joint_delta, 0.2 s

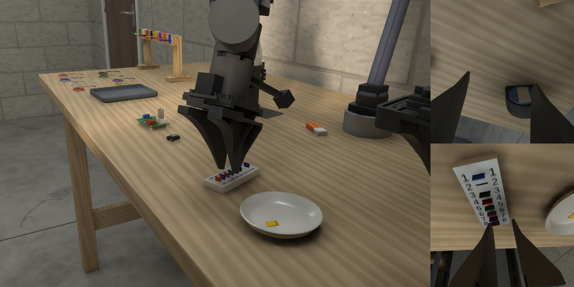R joints 40 33 81 47 99 31, 410 -8 39, 35 9 -93, -14 99 4, 24. L joints 1 27 73 82 89 -2, 398 293 116, -4 -2 -100, 5 100 -2, 75. Camera 772 351 260, -64 -69 -35, -74 68 2

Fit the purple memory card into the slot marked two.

R500500500500514497500
